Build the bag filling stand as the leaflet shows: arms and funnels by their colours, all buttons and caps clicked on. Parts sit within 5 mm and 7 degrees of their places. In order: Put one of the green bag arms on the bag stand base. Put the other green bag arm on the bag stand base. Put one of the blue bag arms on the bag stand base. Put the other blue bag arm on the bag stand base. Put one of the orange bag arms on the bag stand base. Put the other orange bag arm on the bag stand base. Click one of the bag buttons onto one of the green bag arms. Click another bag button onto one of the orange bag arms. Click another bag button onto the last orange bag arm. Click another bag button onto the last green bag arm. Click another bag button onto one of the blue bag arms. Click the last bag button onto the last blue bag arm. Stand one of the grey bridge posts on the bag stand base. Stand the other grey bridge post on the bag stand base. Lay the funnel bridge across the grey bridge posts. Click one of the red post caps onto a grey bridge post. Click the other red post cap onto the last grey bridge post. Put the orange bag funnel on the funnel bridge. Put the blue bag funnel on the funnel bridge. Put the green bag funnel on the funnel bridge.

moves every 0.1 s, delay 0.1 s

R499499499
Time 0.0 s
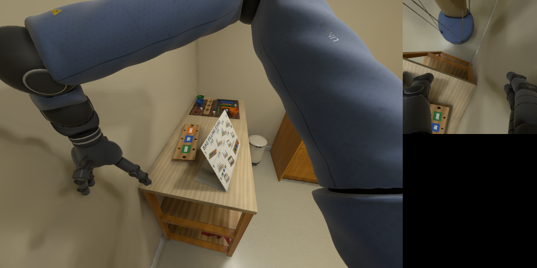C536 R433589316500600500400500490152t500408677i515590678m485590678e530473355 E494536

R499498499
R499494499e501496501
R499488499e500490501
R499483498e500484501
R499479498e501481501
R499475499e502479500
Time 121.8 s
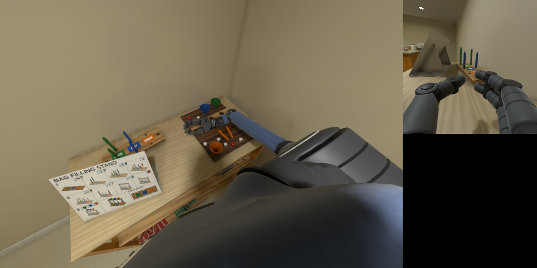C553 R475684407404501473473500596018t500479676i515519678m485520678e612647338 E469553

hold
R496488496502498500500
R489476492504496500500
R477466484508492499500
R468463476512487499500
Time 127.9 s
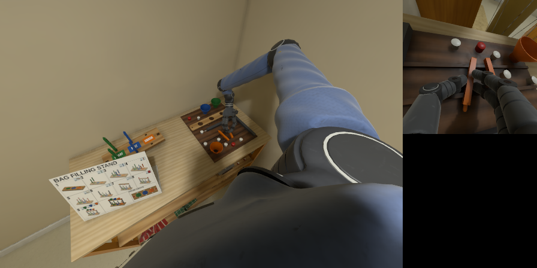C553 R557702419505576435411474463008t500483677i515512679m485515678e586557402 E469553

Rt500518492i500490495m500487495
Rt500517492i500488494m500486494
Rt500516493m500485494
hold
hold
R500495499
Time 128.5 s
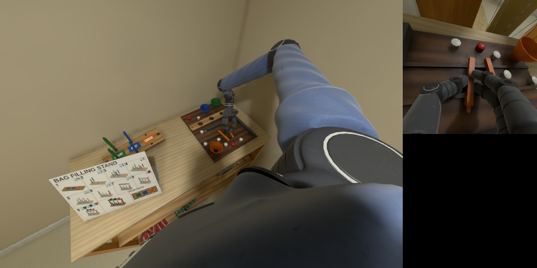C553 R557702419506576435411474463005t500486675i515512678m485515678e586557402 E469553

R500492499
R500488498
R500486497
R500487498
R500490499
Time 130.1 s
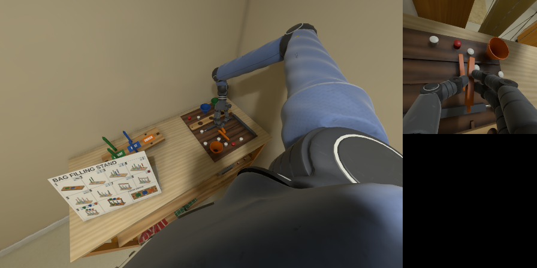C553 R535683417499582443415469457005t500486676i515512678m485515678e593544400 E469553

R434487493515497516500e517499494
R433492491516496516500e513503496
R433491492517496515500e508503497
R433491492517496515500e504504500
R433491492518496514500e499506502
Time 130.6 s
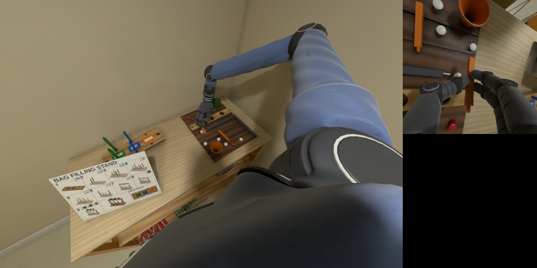C553 R499680415480592467428463441005t500486676i515512678m485515678e600544398 E469553

R433492492518496513500e492507504
R433493491519496513500e488509505
R433493492519495512500e482510506
R433493492519495511500e476510508
R432495491520496511500e469512509
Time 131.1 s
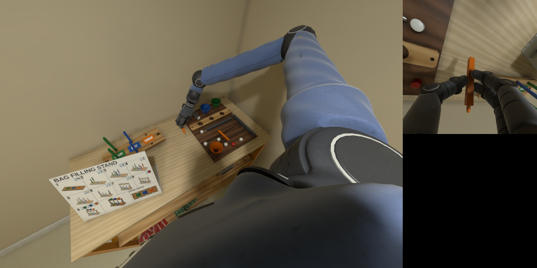C553 R464677413462592495442472424005t500486676i515512678m485515678e593547400 E469553

R432495492521496510500e464511510
R432496491521496509500e459515510
R432495492521496508500e455517509
R433497491521497507500e449520507
R433499491521497507500e445518506
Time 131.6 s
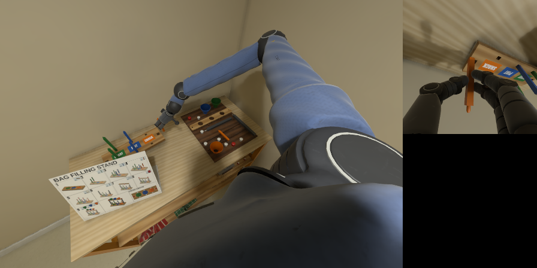C553 R428674411448582524451494413005t500486676i515512678m485515678e572551406 E469553

R434502491518498505500e441521503
R438504493514499504500e443521500
R455513495508499502500e456519498
R474519497504500501500e472518497
R490518498e487517497
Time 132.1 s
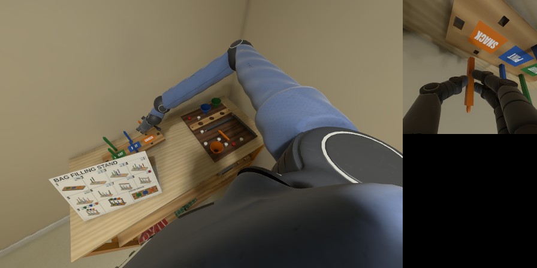C553 R399677409443572540454512412005t500486676i515512678m485515678e543560407 E469553

R497513498e495513498
R500508499e499508499
R500505498e498504499
hold
hold
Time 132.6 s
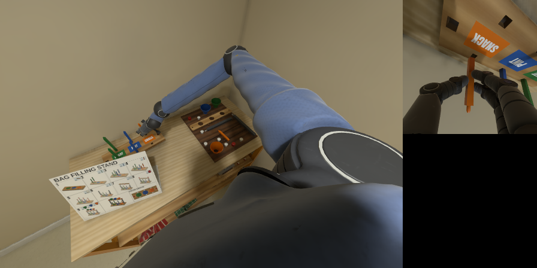C553 R397683408443571541453512413005t500486676i515512678m485515678e539565406 E469553

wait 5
R500499499
hold
hold
R500498499
hold
hold
Rt500513495m500483493
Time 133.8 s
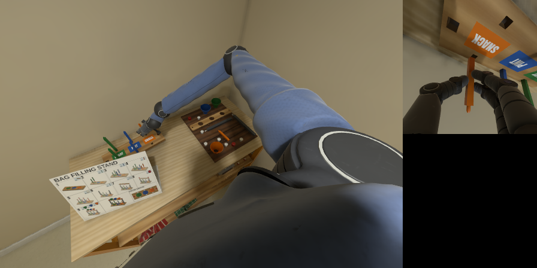C553 R398683409443571541453512413005t500486676i515512678m485515678e539565407 E469553

hold
hold
R500499499499501505500
R499500499497503509500
R501500499497503509500
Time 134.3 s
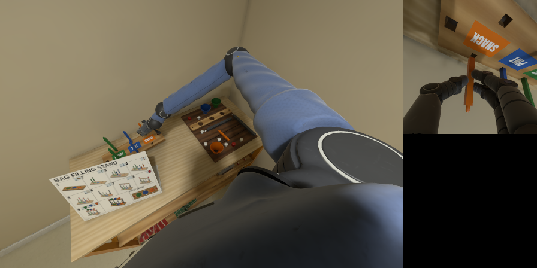C553 R398683409440569541452509413005t500486676i515512678m485514678e541566407 E469553

R500498499497503507500
R500500499498502505500
hold
hold
R500499498
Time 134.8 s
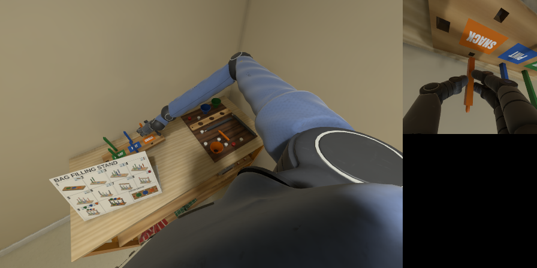C553 R397683409435565540448501415005t500486676i515512678m485514678e546571406 E469553

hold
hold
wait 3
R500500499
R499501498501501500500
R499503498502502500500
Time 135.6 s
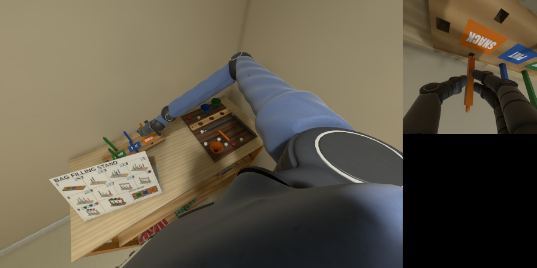C553 R397684409435565540448501415005t500486676i515512678m485514678e546571406 E469553

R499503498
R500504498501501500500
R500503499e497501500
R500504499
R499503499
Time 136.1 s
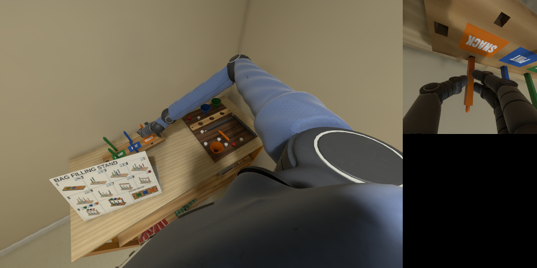C553 R397686409436564543446503416005t500486676i515512678m485514678e544573405 E469553

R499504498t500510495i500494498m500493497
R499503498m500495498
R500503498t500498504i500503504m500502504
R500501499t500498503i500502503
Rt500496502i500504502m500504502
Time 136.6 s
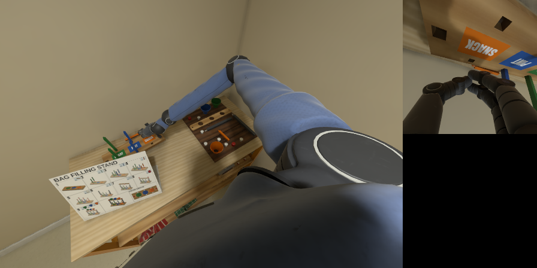C553 R397689409436564543446503416000t500492675i515506677m485506677e544574405 E469553

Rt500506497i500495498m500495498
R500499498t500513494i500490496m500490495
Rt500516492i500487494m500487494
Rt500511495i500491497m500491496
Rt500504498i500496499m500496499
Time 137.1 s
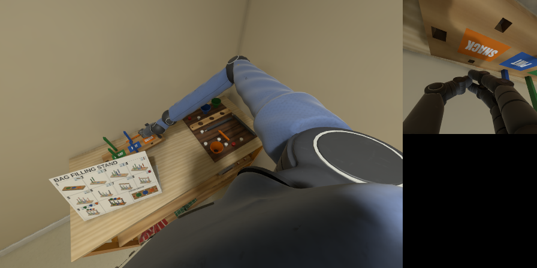C553 R397689409436564543446503416000t500493676i515506678m485506678e544574405 E469553

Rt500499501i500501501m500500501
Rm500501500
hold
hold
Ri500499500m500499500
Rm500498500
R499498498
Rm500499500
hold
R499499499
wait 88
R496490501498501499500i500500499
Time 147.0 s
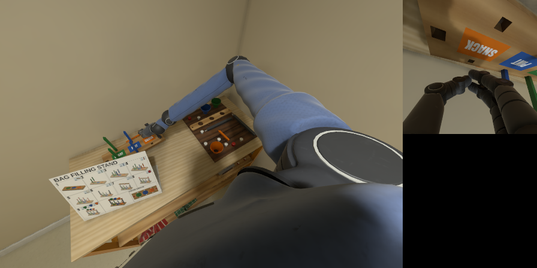C553 R397689409436564543446503416000t500493676i515506678m485506678e543574405 E469553

R492484502496502496500t500496500i500504500m500504500e491488502
R486489504491504491500t500490500i500510500m500510500e473478503
R484500506485506486500t500487501i500513501m500513500e459482500
R483503507482509483500e450489496
R486504506480511479500e441492492
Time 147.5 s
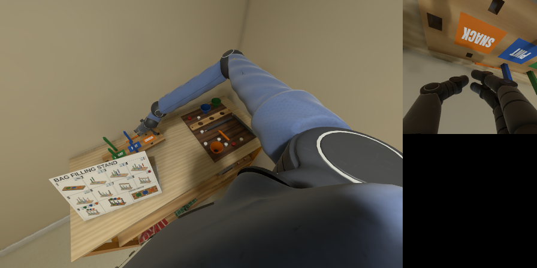C553 R392686411446575537442498419007t500484676i515514678m485514678e533568406 E469553

R487503506479512477500i500502500e431493487
R487503506480513477500e424496481
R486505505484512479500e424501476
R486507504488510483500e432505474
R488507503492507488500
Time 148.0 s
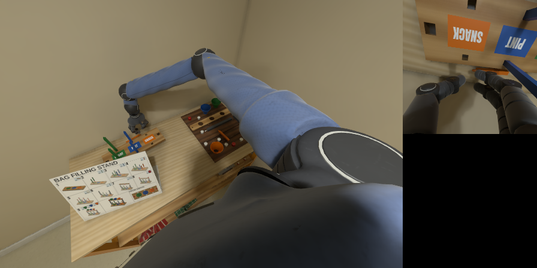C553 R386691415486598512424497435017t500479677i515519678m485519678e495565396 E469553

R492506502496504493500
R496505501
R499503500
R500501499
hold
